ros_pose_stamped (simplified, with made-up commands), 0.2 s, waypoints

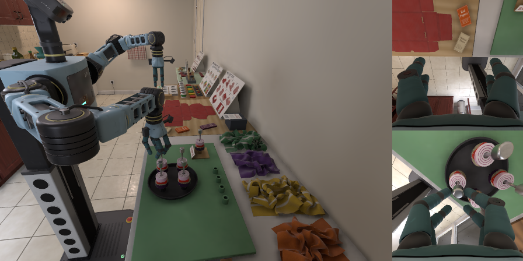R 398 -165 1013, 0 0 -100, 70 -71 0, 22, tips 19 -19 131, 19 19 131, -19 19 131, -19 -20 131. L 402 304 1170, 0 0 -100, 0 -100 0, 112, tips 19 66 131, 19 -66 131, -19 -66 131, -19 66 131. Base. Camera 455 -787 1444, 13 87 -48, 99 -14 2
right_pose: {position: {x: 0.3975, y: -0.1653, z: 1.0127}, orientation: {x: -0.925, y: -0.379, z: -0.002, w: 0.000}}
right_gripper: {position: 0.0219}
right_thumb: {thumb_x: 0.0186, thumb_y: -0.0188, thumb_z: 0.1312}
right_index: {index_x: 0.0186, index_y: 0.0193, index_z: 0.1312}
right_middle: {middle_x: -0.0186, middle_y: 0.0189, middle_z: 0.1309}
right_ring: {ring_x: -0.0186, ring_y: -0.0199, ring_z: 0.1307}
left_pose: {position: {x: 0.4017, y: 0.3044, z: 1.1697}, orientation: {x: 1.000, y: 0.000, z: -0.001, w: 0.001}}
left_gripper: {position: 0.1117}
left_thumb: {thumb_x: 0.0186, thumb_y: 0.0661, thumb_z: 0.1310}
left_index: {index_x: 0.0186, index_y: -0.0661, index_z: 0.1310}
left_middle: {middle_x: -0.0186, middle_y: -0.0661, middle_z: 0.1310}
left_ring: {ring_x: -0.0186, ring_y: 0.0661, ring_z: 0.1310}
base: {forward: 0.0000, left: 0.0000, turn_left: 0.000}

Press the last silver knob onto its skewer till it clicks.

right_pose: {position: {x: 0.3975, y: -0.1657, z: 1.0161}, orientation: {x: -0.925, y: -0.379, z: 0.000, w: 0.002}}
right_gripper: {position: 0.0017}
right_thumb: {thumb_x: 0.0186, thumb_y: -0.0121, thumb_z: 0.1289}
right_index: {index_x: 0.0186, index_y: 0.0093, index_z: 0.1283}
right_middle: {middle_x: -0.0186, middle_y: 0.0098, middle_z: 0.1282}
right_ring: {ring_x: -0.0186, ring_y: -0.0117, ring_z: 0.1283}
left_pose: {position: {x: 0.4015, y: 0.3047, z: 1.1696}, orientation: {x: 1.000, y: 0.000, z: -0.001, w: 0.001}}
base: {forward: 0.0001, left: -0.0003, turn_left: 0.000}
